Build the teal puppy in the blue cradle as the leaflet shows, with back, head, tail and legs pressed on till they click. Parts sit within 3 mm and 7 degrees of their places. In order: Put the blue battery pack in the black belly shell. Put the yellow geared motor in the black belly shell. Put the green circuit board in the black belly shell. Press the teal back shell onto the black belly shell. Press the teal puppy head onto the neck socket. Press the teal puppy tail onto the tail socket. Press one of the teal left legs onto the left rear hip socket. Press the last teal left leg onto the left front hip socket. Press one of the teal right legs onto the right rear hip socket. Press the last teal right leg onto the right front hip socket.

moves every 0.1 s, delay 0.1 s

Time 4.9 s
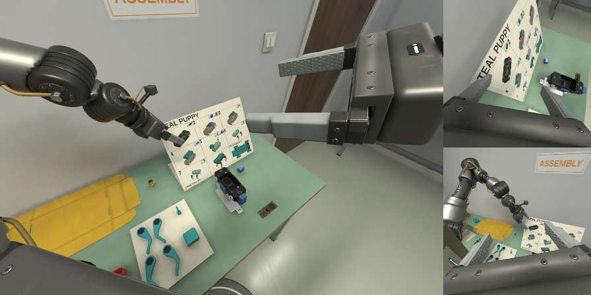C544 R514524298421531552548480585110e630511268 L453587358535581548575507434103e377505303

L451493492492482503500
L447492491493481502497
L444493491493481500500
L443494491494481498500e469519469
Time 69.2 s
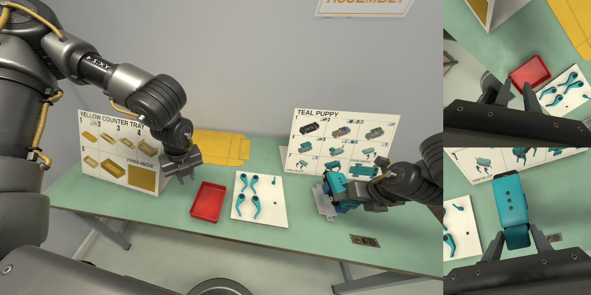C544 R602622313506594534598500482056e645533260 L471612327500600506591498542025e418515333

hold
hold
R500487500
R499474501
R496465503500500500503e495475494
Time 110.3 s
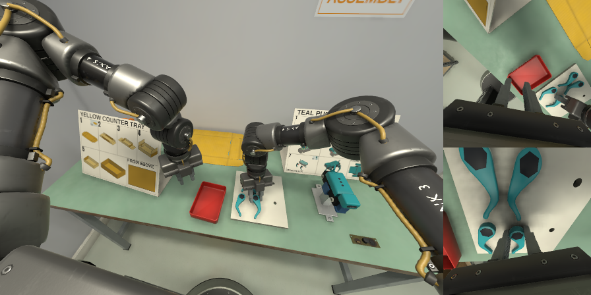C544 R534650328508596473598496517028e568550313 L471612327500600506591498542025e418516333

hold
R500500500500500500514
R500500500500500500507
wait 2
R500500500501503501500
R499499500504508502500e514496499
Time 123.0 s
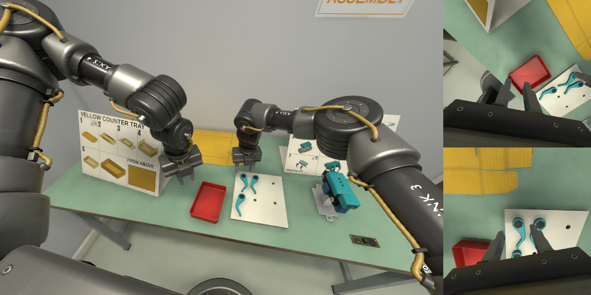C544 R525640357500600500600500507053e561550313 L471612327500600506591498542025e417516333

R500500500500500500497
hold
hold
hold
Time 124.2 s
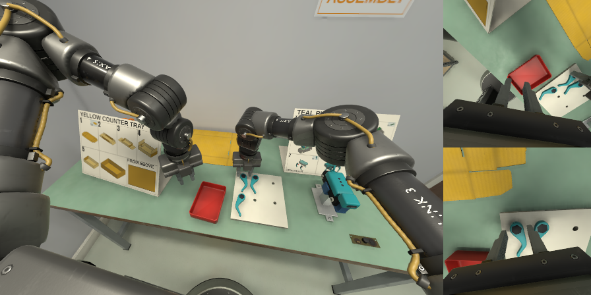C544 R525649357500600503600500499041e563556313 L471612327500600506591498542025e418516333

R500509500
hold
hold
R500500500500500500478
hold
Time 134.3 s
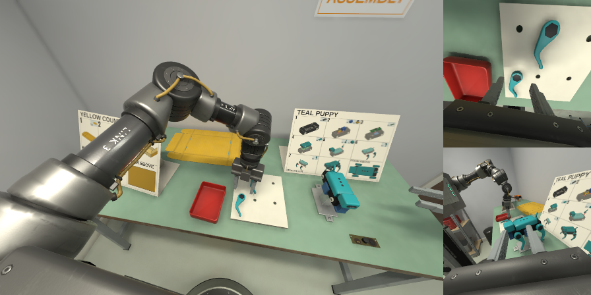C544 R639605306410510542542500591038e657568220 L521640334492598480594500465054e473541336

L498508496501499499488
L497516492503499499487e496508503
L496521492502499499500e499511502
L497520495
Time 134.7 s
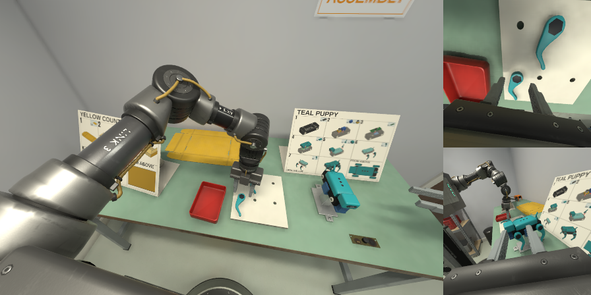C544 R639605306410510542542500591038e657568220 L520645332494598482594500466041e472543336

L498517497
L499512498
L500507498
hold
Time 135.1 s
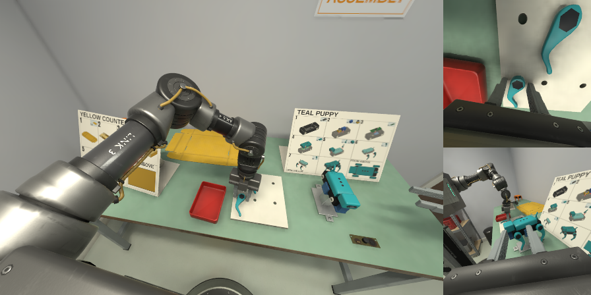C544 R639605306410510542542500591038e657568220 L520650331494598482594500466041e472547337

L500500500
L500500500500500500478
hold
hold
hold
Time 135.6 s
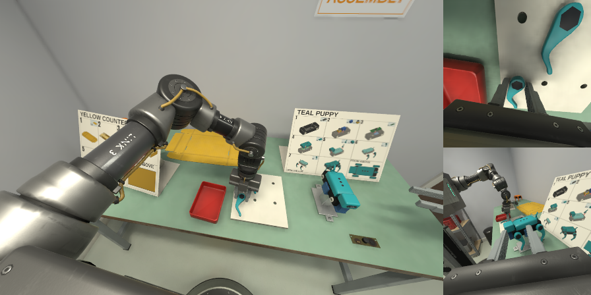C544 R639605306410510542542500591038e657568220 L520651331494598482594500466030e473547337

hold
hold
L500487500501501499500
L502475501501502498500
L509469503504505495500
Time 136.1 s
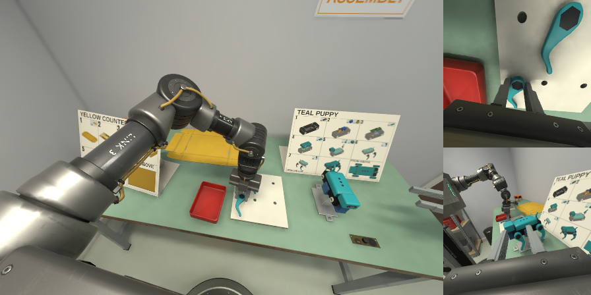C544 R639605306410510542542500591038e657568220 L520649331494598483594500465029e472546337

L517471505507508491500
L523471506509510488500
L524471507509511487500
L524471507509512487500
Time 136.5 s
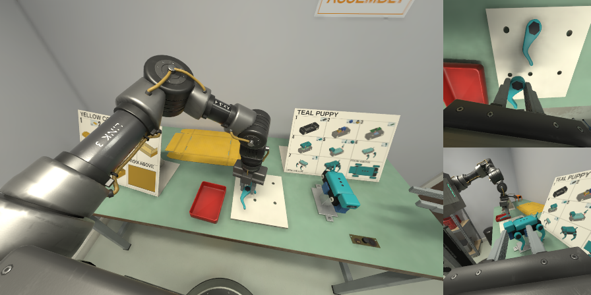C544 R639605306410510542542500591038e657568220 L526637333504600491589493456029e469537336

L523472506509512487500
L524475506510511487500
L524479506510511487500e491487499
L524484506509511487500e492493500
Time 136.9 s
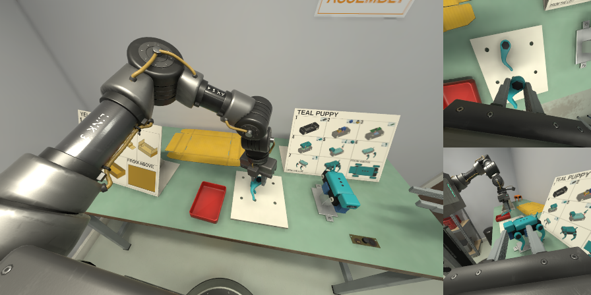C544 R639605306410510542542500591038e657568220 L536626335522598502579484440029e466530336

L523488506509512486500e492499502
L523493505509511487500
L523497505510511487500
L523501505510511486500
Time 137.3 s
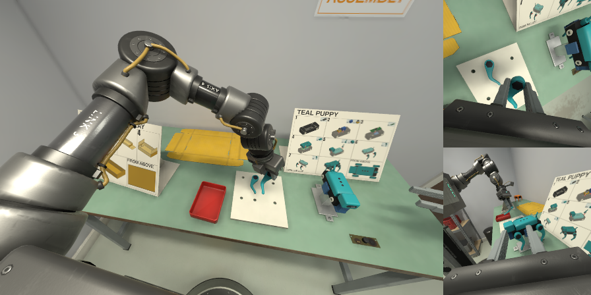C544 R639605306410510542542500591038e657568220 L547620337542590510563479425029e463529337

L523504505509512486500
L523506504509512487500
L523506504509512487500
L523506504510511486500
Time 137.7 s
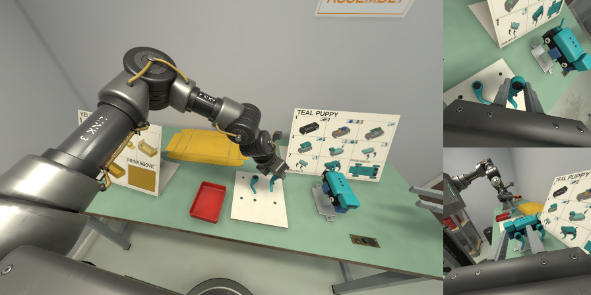C544 R639605306410510542542500591038e657568220 L557622339560579513545480413029e461538339

L523505504510511486500
L522506503509511487500
L522506503509511487500
L522505503509512486500
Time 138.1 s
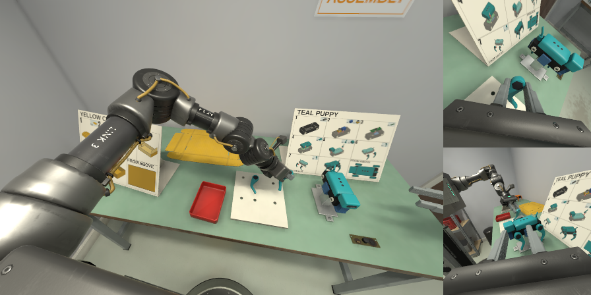C544 R639605306410510542542500591038e657568220 L565624341574566512529485406029e459547341

L522505503510512486500e502529501
L522505502510512486500
L522505501509512487500
L522505502509511487500
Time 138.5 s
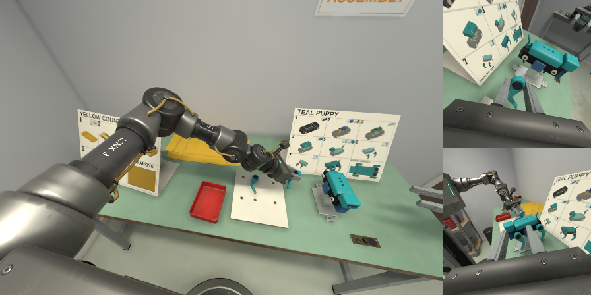C544 R639605306410510542542500591038e657567220 L574625342586550507511494401029e460558341

L521505502510511486500
L521505502510511486500
L522505501509511487500
L524504500508510489500
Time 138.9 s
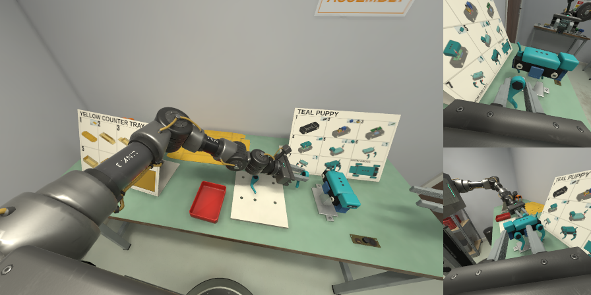C544 R639605306410510542542500591038e657567220 L584628343595531496493508401029e466574338

L525503499507508490500
L519502499504505494500
L511501499
hold
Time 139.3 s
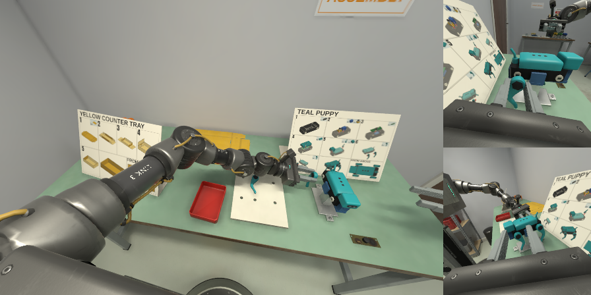C544 R639605306410510542542500591038e656567220 L593629342597520489485517403029e473582333

L501499500
L500500500
hold
hold
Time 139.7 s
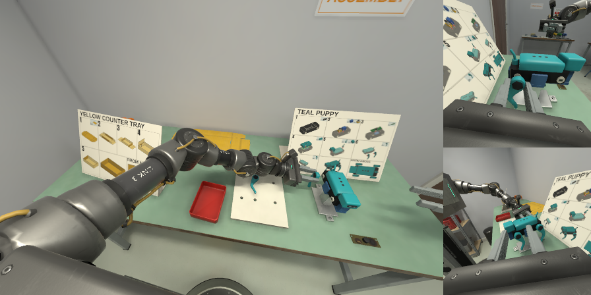C544 R639605306410510542542500591038e657567220 L594629342597520489485517403029e474582333

hold
hold
L503500500
L506500500
L508500500
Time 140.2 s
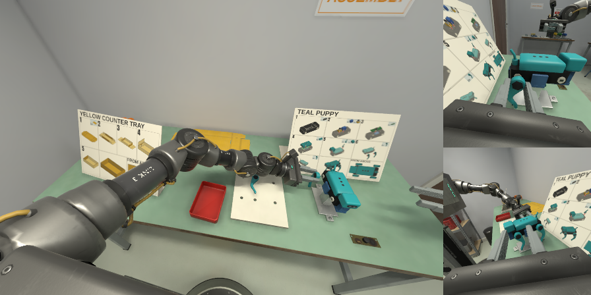C544 R639605306410510542542500591038e657567220 L594629342597520489485517403029e475582333

L507500499
L507500498
L507500499
L507500499
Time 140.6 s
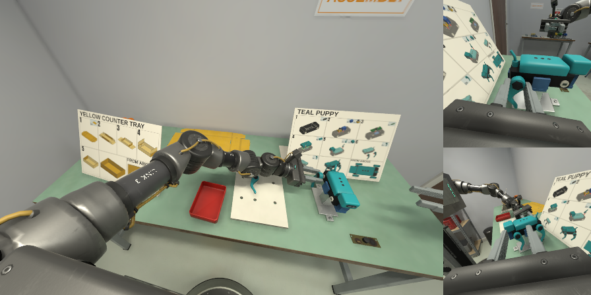C544 R639605306410510542542500591038e657567220 L597629342597521489485517403029e477583331

L508499497
L505499498
hold
hold
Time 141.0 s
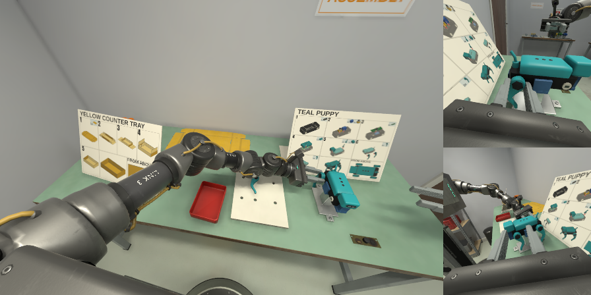C544 R639605306410510542542500591038e657567220 L599629342597521489485517403029e480584330

hold
L499499499
L496499500
L496499501
hold
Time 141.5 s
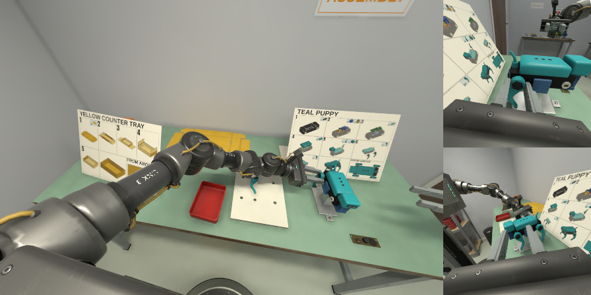C544 R639605306410510542542500591038e657567220 L598629342597521489485517403029e478584330

hold
L500499500
L501500500500500500515
L501500500500500499509
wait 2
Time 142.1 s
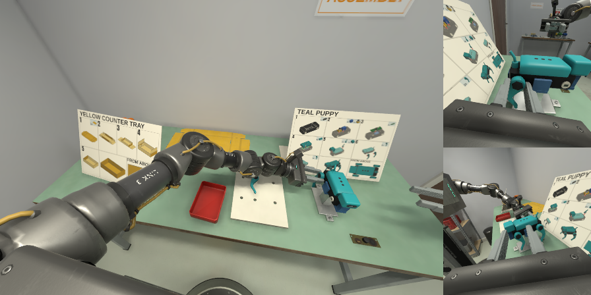C544 R639605306410510542542500591038e657567220 L598629342597520489485517403036e479584330

hold
hold
L487500502499499501500
L475500504498497503500
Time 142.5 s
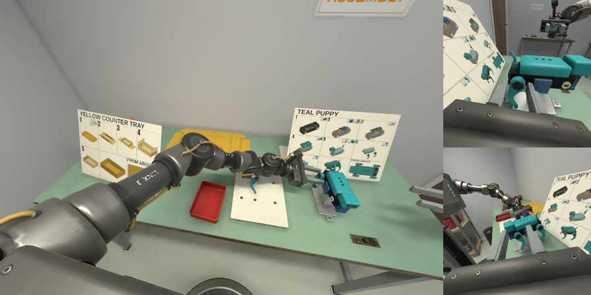C544 R639605306410510542542500591038e657567220 L598629342597520489485517403038e478584330

L472501507495493507504
L478502506492490510503e482476513
L482503506491488511500e488475510
L484504506492488512500e490476508
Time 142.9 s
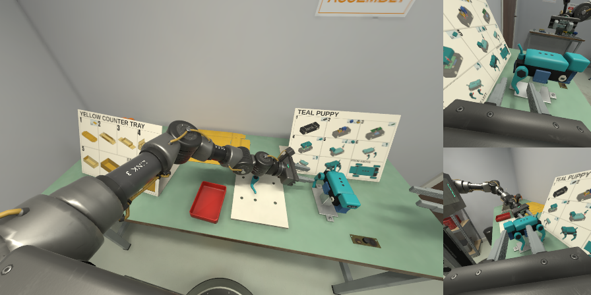C544 R639605306410510542542500591038e657568220 L589630345596529497495508400042e470578336

L482505507492488513500
L482503506491488512500
L481503506491488512505
L481502505491488512503
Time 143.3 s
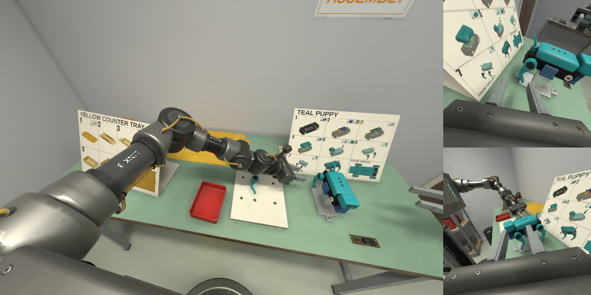C544 R639605306410510542542500591038e657568220 L581632347589545509512496401041e466569339

L482503505491487512500
L482503505491487512500
L481503506491488513500
L481503506491488513500
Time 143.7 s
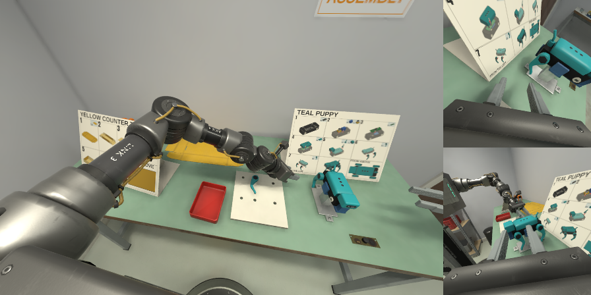C544 R639605306410510542542500591038e657568220 L574634350577561517530488406044e464562340

L481503505491488512500
L481503504491487512504
L481502504491487512500
L480502504491487512500
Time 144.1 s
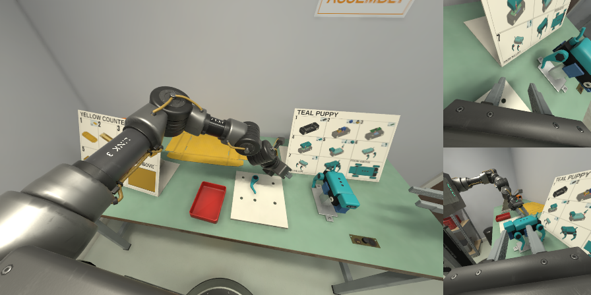C544 R639605306410510542542500591038e657568220 L565635352560577521551483416048e467554339

L480502504491488512500e512483495
L480502504491488513500e514485494
L481502504491488513500
L481502503491488512503
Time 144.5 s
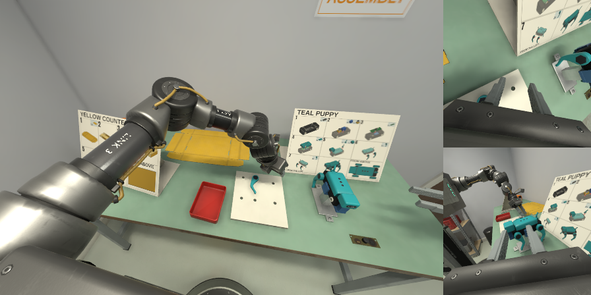C544 R639605306410510542542500591038e657568220 L557636354542589519568483428048e471549338

L480502503491488512500
L479502503492487512504
L480502503492487513500
L481501502491488513500
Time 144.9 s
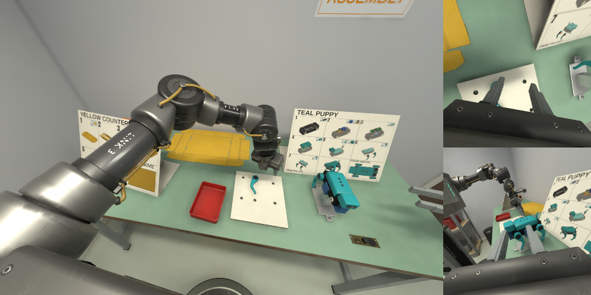C544 R639605306410510542542500591038e657568220 L550637355526595515580487442052e475547336

L480501502491488512500
L480501502491488512500
L482504502492489511505
L485506501493490509500
